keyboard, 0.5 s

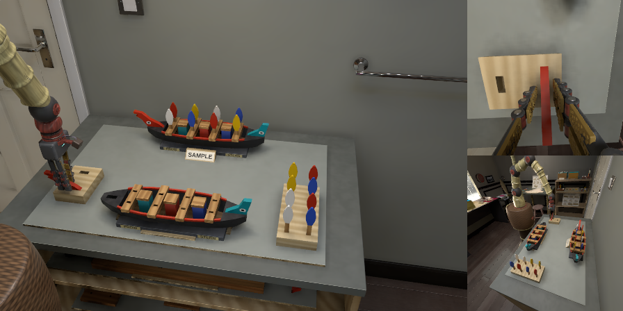R -564 892 1081, 0 100 -1, -18 -1 -98, 29. Base. Camera 966, -1 59 81, 100 1 0

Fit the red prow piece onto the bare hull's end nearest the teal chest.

> a1 x22
